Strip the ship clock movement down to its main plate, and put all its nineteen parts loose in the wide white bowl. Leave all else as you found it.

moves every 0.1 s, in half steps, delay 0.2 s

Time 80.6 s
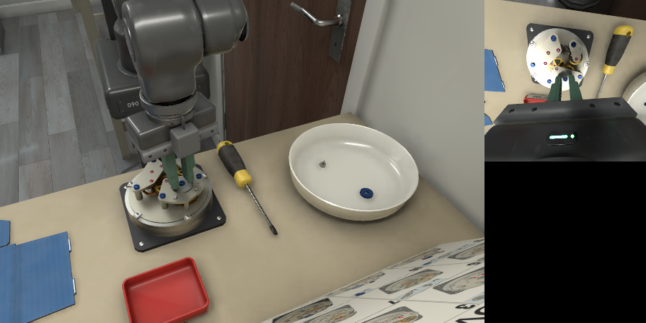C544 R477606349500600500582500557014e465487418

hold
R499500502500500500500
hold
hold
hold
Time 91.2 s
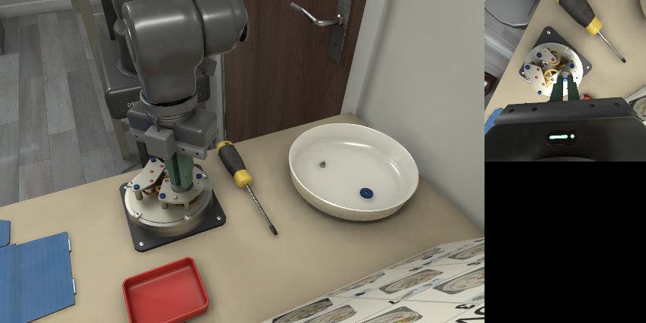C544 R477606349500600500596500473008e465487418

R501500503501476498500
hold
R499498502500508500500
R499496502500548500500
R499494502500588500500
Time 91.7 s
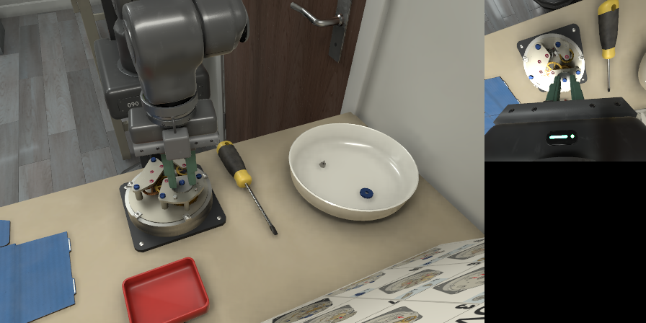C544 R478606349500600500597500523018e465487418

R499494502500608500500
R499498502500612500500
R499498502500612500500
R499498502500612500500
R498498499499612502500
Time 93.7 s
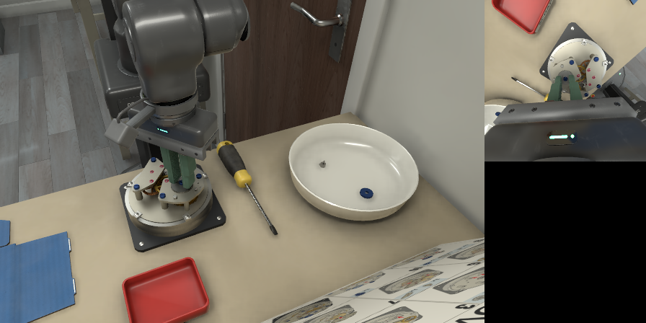C544 R478606349500600500414500551014e465487418

R499500502500612500500
R499500502500612500500
R499502502500612500500
R499502502500604500486
R499502502500566500500
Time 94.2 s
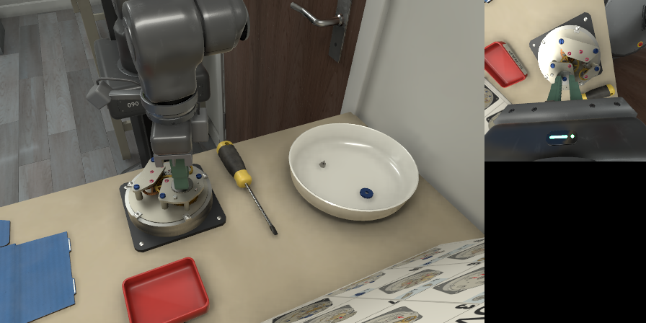C544 R478606349500600500501500600014e465487418

hold
hold
hold
hold
hold
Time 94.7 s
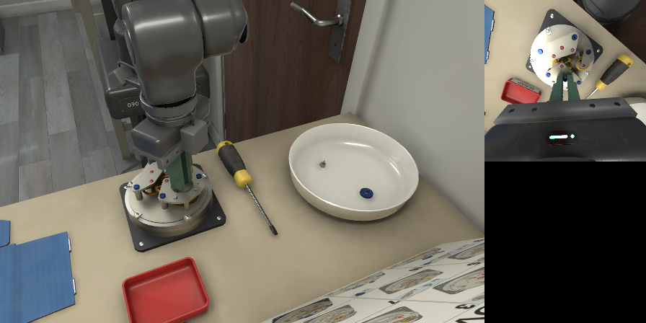C544 R477606349500600500549500587008e465487418

hold
R501498503500454500500
R501498503500408500500
R501498503500388500500
R500498504501386498500
R500498504501386498500
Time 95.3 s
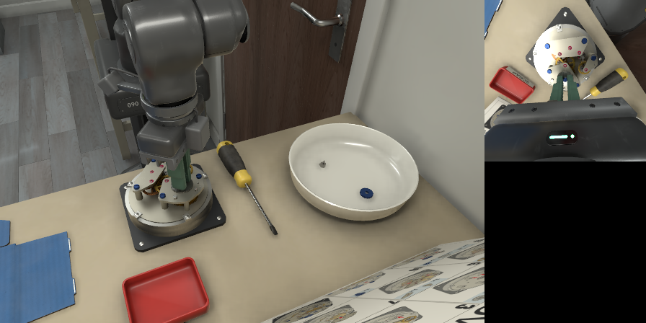C544 R477606349500600500519500598008e465487418

R500498504500388500500
R501498503500388500500
R500498504500386500500
R500498504500386500500
R500498504502388501500
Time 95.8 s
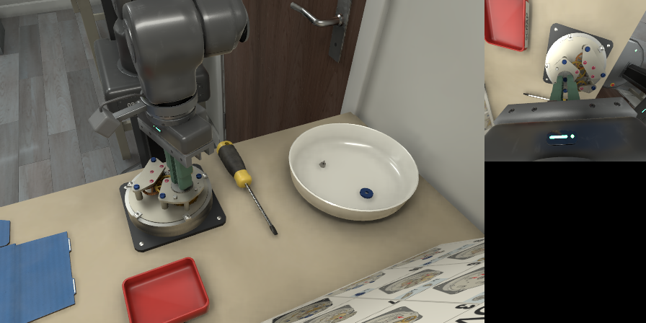C544 R477606349500600500424500565008e465487418

R500498504502388501500
R500498504500386500500
R500498504500386500500
R500498504502386501500
R500498504502388501500
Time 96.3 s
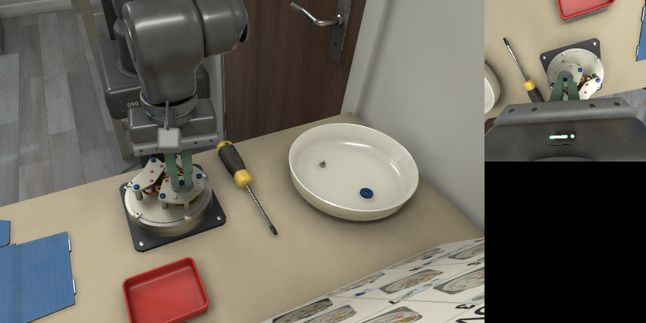C544 R477606349500600499406500466008e465487418

R500498504500388500500
R500498504501386498500
R500498504500386500500
R500498504500388500500
R500498504500388500500
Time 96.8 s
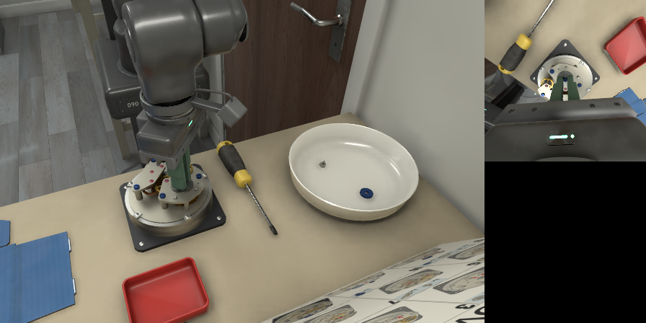C544 R477606349500600500482500402008e465487418

R500498504502386501500
R500498504502386501500
R500498504500388500500
R500498504500388500500
R501498503500386500500
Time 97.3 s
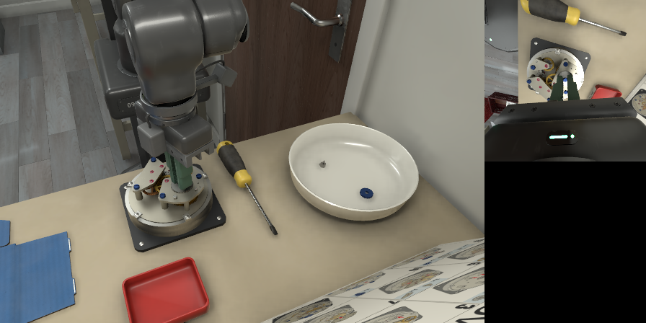C544 R477606349500600500577500436008e465487418

R501498503501394498500
R501494503501434498500
R501492503500476500500
R501492503
hold
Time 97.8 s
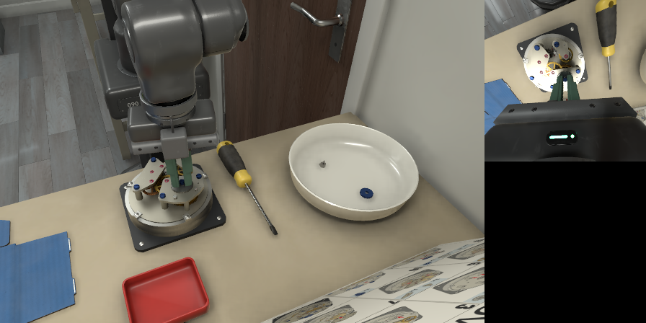C544 R477606349500600500598500521008e465487418

hold
hold
R500488504
R504478506500504500500
R523470513500518500500
R543472521500540500500
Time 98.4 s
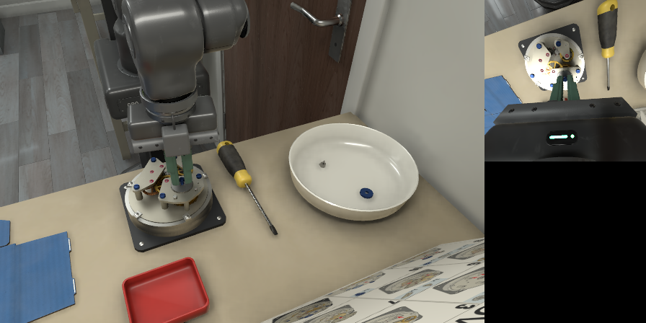C544 R478604349500600500597500522008e464486419

R561480530500568500500
R570490535500590500500
R576496537501600498500
R576498537501606498500
R576498537500608500500
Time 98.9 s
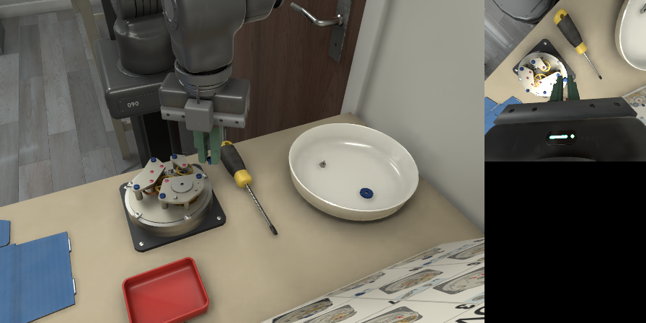C544 R490599355500600500597500475008e468484425

R576498537500606500500
R576498537501606498500
R576500537501608498500
R576500537500608500500
R574498536500608500500
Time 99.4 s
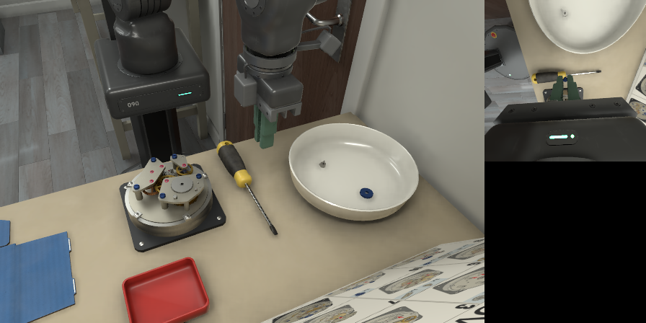C544 R511598365500600500532500405008e477484430

R574498536501608498500
R574504536501606498500
R568522534501598498500
R558538528501586498500
R533558519500560500500
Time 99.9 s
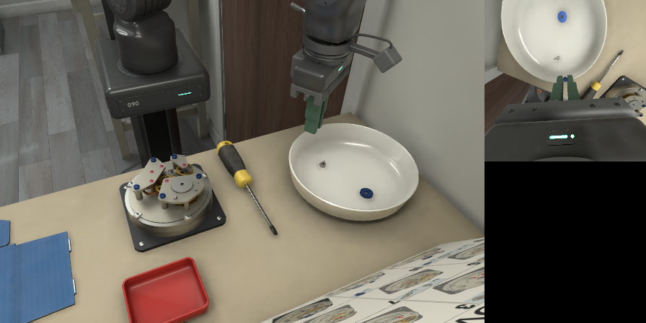C544 R532599374500600500437500422008e486487434

R512566509500534500500
R501558503499516497500
R497542501
R497526501500500500500
R497516501
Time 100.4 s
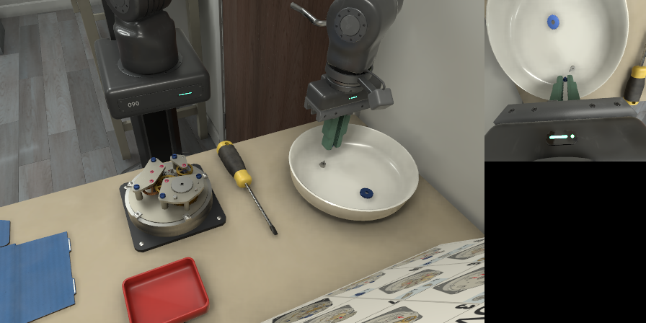C544 R541614378500600500408500460008e496494432

R497508501
hold
hold
hold
hold
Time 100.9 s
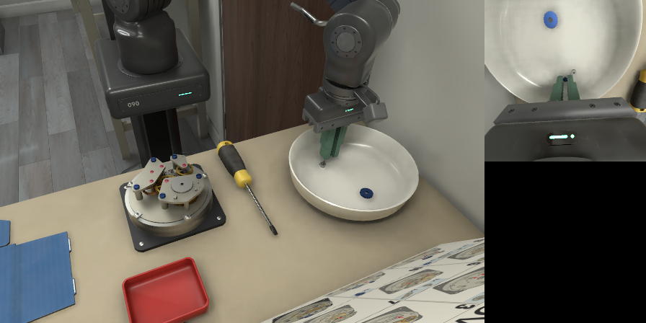C544 R540618378500600500408500460008e498496430

hold
R496498500
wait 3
R497498501500500500510
R497498501500500500506
hold
hold
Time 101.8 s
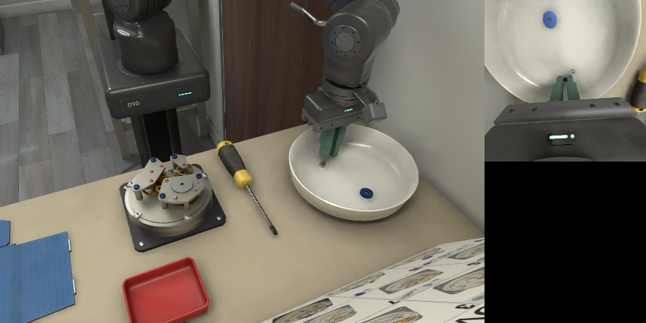C544 R540618378500600500408500460008e498495430

hold
hold
hold
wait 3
R498482499
R498466499501500498526
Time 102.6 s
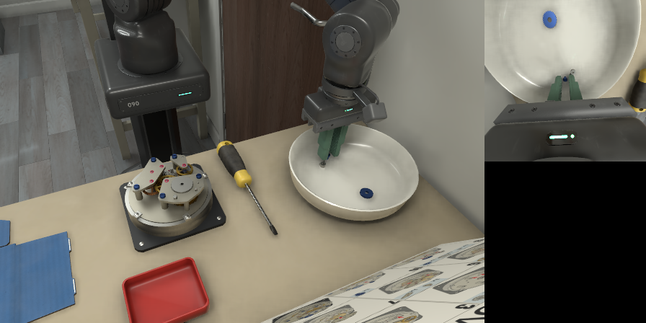C544 R540618378500600500408500460014e498495430

R494444500499504497500
R484428496498512499500
R452432480500534500500
R416448462502558501500
R391472450502574501500
